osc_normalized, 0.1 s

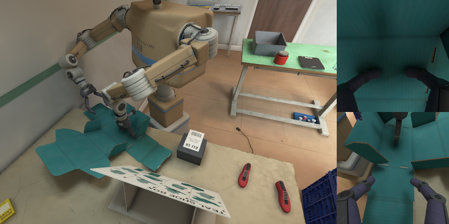R 374 -171 81, -10 64 -76, 98 21 5, 75, tips 0 -46 146, 0 45 147. L 341 49 1, 0 -2 -100, -16 99 -2, 45, tips 0 30 129, 0 -31 130. Base. Camera 527 646 735, -46 -54 -70, -74 67 -3

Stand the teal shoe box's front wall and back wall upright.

[0.000, 0.000, 0.000, 0.000, 0.000, 0.000, -1.00, 0.000, -0.117, -0.037, 0.000, 0.112, -0.031, 0.000, 0.000, 0.000, 0.000, 0.000, 0.000, 0.27, 0.000, 0.000, 0.000, 0.000, 0.000, 0.000, 0.000, 0.000, 0.000]
